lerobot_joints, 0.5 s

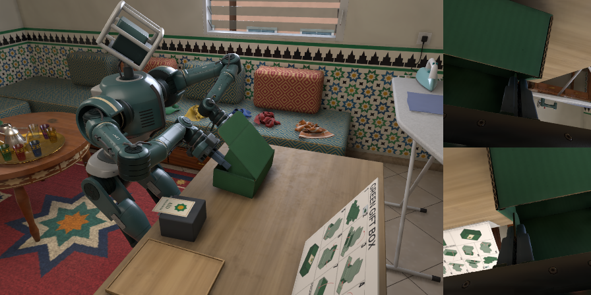R joints 89 37 -95 133 -150 93 -83, 468 -102 116, 82 -1 -57, 1 100 0, 2. L joints 108 36 -116 134 35 -81 110, 466 114 106, 81 -1 -59, 0 100 -1, 2. Torso joints 288. Base. Camera 837 -1051 725, -34 82 -47, 93 37 -2
{"right_j1.pos": 88.7, "right_j2.pos": 37.0, "right_j3.pos": -95.3, "right_j4.pos": 132.6, "right_j5.pos": -149.6, "right_j6.pos": 93.2, "right_j7.pos": -83.4, "right_grip.pos": 2, "left_j1.pos": 107.6, "left_j2.pos": 36.0, "left_j3.pos": -115.7, "left_j4.pos": 133.9, "left_j5.pos": 35.2, "left_j6.pos": -81.2, "left_j7.pos": 109.8, "left_grip.pos": 2, "t1.pos": 287.7, "forward.pos": 0.0, "left.pos": 0.0, "turn_left.pos": 0.0}

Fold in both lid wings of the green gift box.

{"right_j1.pos": 87.7, "right_j2.pos": 36.2, "right_j3.pos": -97.6, "right_j4.pos": 135.4, "right_j5.pos": -154.6, "right_j6.pos": 96.2, "right_j7.pos": -80.7, "right_grip.pos": 0, "left_j1.pos": 106.5, "left_j2.pos": 35.3, "left_j3.pos": -118.0, "left_j4.pos": 136.9, "left_j5.pos": 29.6, "left_j6.pos": -84.5, "left_j7.pos": 114.1, "left_grip.pos": 1, "t1.pos": 288.2, "forward.pos": 0.0, "left.pos": 0.0, "turn_left.pos": 0.0}
